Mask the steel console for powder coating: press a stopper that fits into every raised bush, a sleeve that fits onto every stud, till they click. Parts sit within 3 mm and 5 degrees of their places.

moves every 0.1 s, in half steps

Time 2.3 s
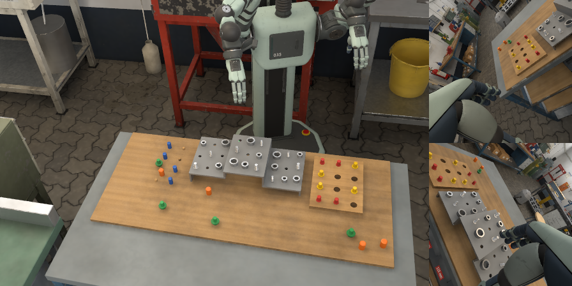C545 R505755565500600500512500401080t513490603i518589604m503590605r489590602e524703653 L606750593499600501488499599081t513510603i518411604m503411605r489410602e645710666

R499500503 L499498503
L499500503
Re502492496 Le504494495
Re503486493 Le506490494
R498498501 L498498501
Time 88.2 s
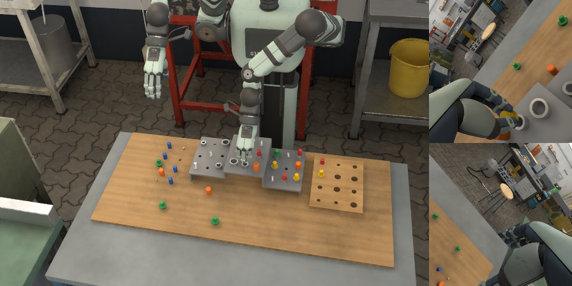C545 R447712523500600500477500403080t513490603i518589604m503590605r489590602e492655604 L504780510500600501522499597006t515471605i520452606m506452605r492465550e557683547

L504498500
hold
L506498501
hold
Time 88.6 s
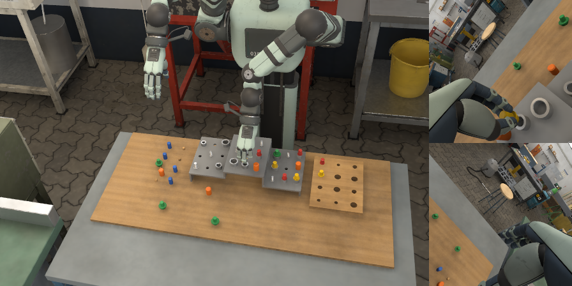C545 R447712523500600500477500403080t513490603i518589604m503590605r489590602e491655604 L505779509500600501523499597006t514471604i520453605m505451606r492465550e558683547

hold
Lt499496499
L501502502494500499500
L500504504488500496500
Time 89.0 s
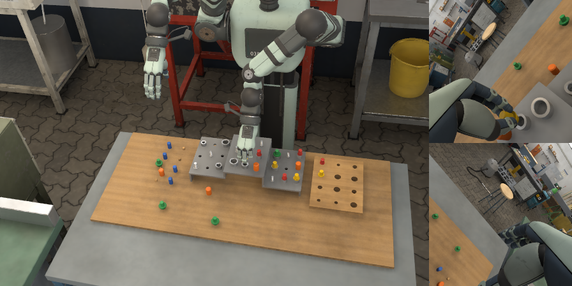C545 R447712523500600500477500403080t513490603i518589604m503590605r489590602e491655604 L505780509500600500523500597006t513471604i520453605m505451606r492465550e557683547

L501508506487502494500
L501508506
L502510503t499495499i500503499
L503512501
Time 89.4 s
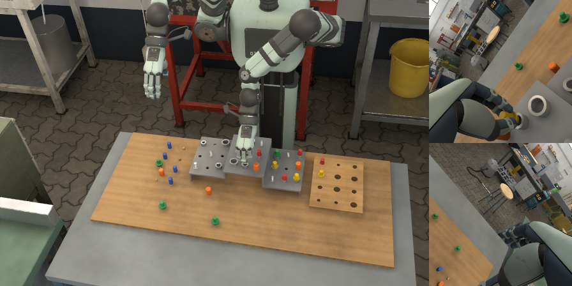C545 R447712523500600500477500403080t513490603i518589604m503590605r489590602e491655604 L505782510503600494524505597006t513471604i520454605m505451606r492465550e554684548

L503514501
L504514502
L501518502
L501526502m501503498
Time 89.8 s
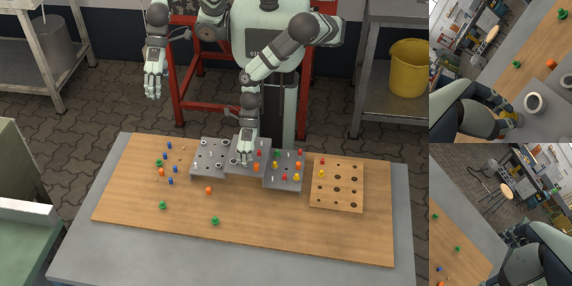C545 R447712523500600500477500403080t513490603i518589604m503590605r489590602e491655604 L505785510502600494523505597006t512471605i520455605m505451605r492465550e552686547

L502530503
Lt501494498m500502499
L503528501t501493498r500500499
L503528501
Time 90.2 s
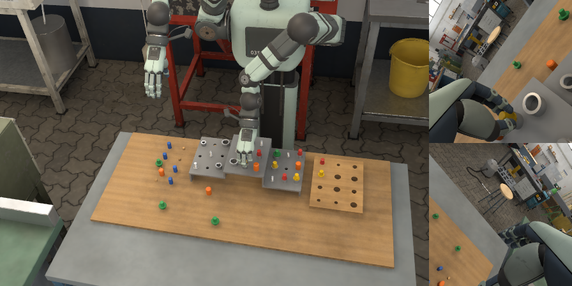C545 R447712524500600499477499403080t513490603i518589604m503590605r489590602e491655603 L505785510502600493523507597006t512472604i520455604m505452605r492465550e552687547

L504528502503500498500
Lm500502499r500500499
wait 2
Ri501500500r500493501
Rm501500500r500468497
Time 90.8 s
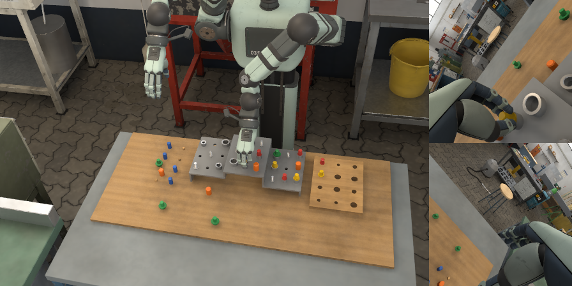C545 R447712524500600499477499403080t513490603i518589604m503590605r489586603e491655603 L505785510502600493523507597006t511472604i520456604m505452605r492465549e552687547

Ri502500500m502500500r501447475
Rr502454458
Rr502476461
Rr501494478
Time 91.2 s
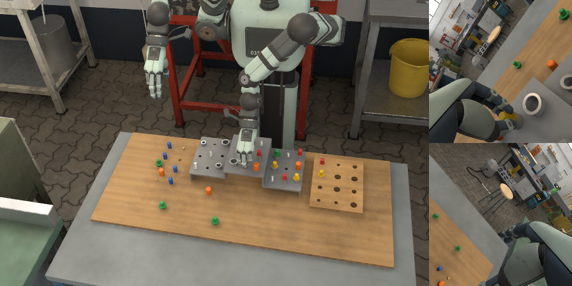C545 R447712524500600499477499403080t513490603i520589604m505590605r491534563e491655603 L505785510502600493523507597006t511472604i520456604m505452605r492465549e552687547

hold
Rr500500495
R499508498500502500500t500503501i500494501m500497500 L504520502t501496499m500501500
R497522499500506500500t500507501i500490501m500493500 L504508502t500499500i500501500m500501500
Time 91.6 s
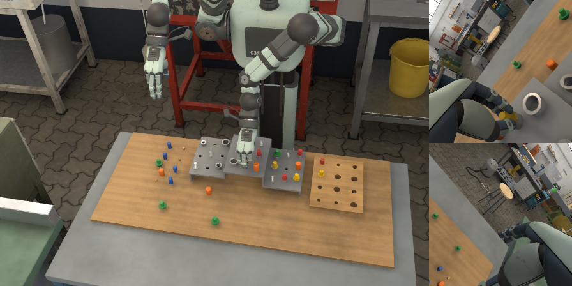C545 R447713524500600499476499403080t513491604i520585605m505588605r492533556e491655603 L505785510502600493523506597006t512472604i520455605m505452605r492465549e552687547

R492540503500514500500t500510501i500488501m500490500 L504502502t500501500i500499500m500499500
R490554506500520500500t500511500i500489500m500489500 L504500502t500501500
R489564512500522500500t500511500i500490500m500489500 Lt500501500i500498500m500498500
R487570513500524500500t500511500i500489500m500489500 L503498505t500502500i500497500m500498500
